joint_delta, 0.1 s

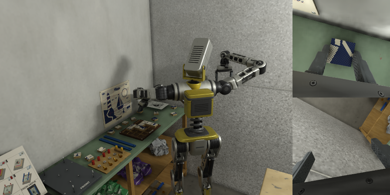R joints -4 112 29 117 -59 101 -144, 313 -344 369, 0 0 -100, 0 100 0, 110. L joints 73 34 -93 58 -124 68 87, 612 347 43, 28 36 -89, 79 -62 0, 45. Torso joints 463. Base. Camera -1419 471 920, 93 -9 -35, -11 -99 -6

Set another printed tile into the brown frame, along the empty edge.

R501500500501501500501500 L515575498626491516498490
